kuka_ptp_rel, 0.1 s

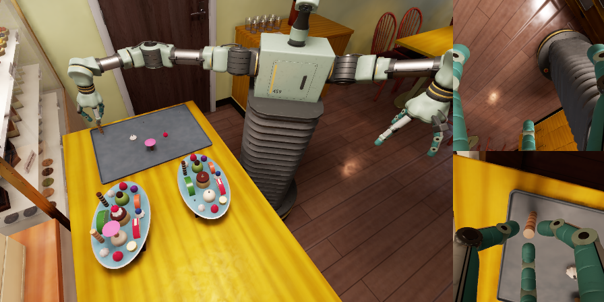R joints 106 96 -105 49 -125 98 -4, 213 -840 88, 4 -14 -99, -30 94 -15, 26, tips 0 -21 146, 18 10 146, -18 11 146. L joints 130 58 -102 111 -109 129 -62, 392 310 311, 0 0 -100, 35 -94 0, 142, tips 0 82 147, 71 -41 147, -71 -41 147. Torso joints 334. Base. Camera 939 -186 766, -67 -4 -74, -11 99 4

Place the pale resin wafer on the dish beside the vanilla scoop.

R: PTP_REL {A1 -0.39, A2 -0.32, A3 -1.51, A4 -0.52, A5 1.93, A6 -1.64, A7 0.99}
R: GRIP(24.0)
R: SET_thumb({thumb_x 0.0, thumb_y -5.8, thumb_z 2.1})
R: SET_index({index_x 8.1, index_y 4.2, index_z 3.3})
R: SET_middle({middle_x -8.1, middle_y 4.3, middle_z 3.3})
